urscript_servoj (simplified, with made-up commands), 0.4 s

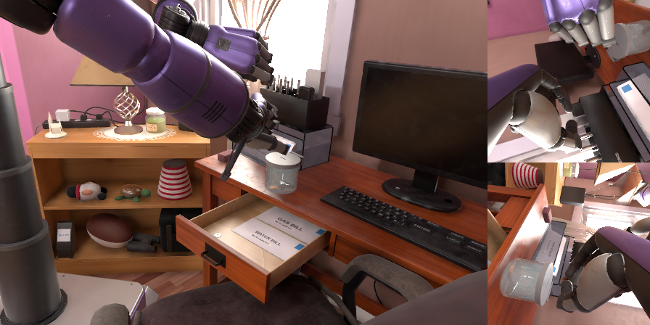R joints 65 13 -109 63 15 23 -13, 802 163 253, 65 57 -51, -59 79 13, 0, tips 30 64 196, 31 99 198, 11 77 113, -18 74 101, -38 72 91. L joints 53 43 -88 121 -14 -93 28, 730 352 415, 48 73 -48, -84 53 -3, 6, tips 29 -59 196, 36 -106 198, 5 -76 130, -17 -70 116, -37 -69 104. Torso joints 696. Camera 792 -865 622, -8 92 -39, 99 11 4
right: servoj([1.1305, 0.2260, -1.8958, 1.1081, 0.2580, 0.4004, -0.2331])
right: rq_move(255)
right: set_thumb([0.030, 0.064, 0.196])
right: set_index([0.031, 0.099, 0.198])
right: set_middle([0.011, 0.077, 0.113])
right: set_ring([-0.018, 0.074, 0.101])
right: set_little([-0.038, 0.072, 0.091])
left: servoj([0.9308, 0.7496, -1.5439, 2.1053, -0.2414, -1.6227, 0.4865])
left: rq_move(246)
left: set_thumb([0.029, -0.059, 0.196])
left: set_index([0.036, -0.106, 0.198])
left: set_middle([0.005, -0.076, 0.130])
left: set_ring([-0.017, -0.070, 0.116])
left: set_little([-0.037, -0.069, 0.104])
set_torso([0.696])

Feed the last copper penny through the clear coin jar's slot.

right: servoj([1.1565, 0.0994, -1.9888, 0.8838, 0.1956, 0.5545, -0.2007])
right: set_thumb([0.030, 0.067, 0.194])
right: set_index([0.032, 0.095, 0.197])
right: set_middle([0.011, 0.078, 0.113])
right: set_ring([-0.017, 0.074, 0.100])
right: set_little([-0.037, 0.072, 0.091])
left: servoj([0.9305, 0.7500, -1.5434, 2.1070, -0.2404, -1.6244, 0.4857])
